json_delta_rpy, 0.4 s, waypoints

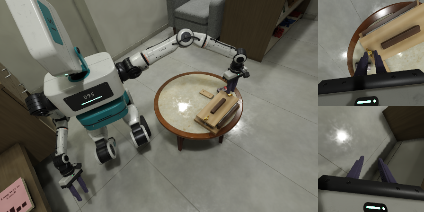R 333 -323 322, 57 0 -82, 71 -49 50, 50. L 252 768 550, 0 0 -100, 0 -100 0, 20. Base. Camera 785 149 1364, -62 16 -77, 41 90 -14

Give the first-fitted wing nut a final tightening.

{"right": {"position": {"x": -0.1, "y": 0.0, "z": 0.0}}, "left": {"position": {"x": -3.7, "y": 5.8, "z": -8.8}, "rotation": {"roll": -0.1, "pitch": 0.1, "yaw": 21.6}}, "base": {"forward": 0.0, "left": 0.1, "turn_left": 0.0}}
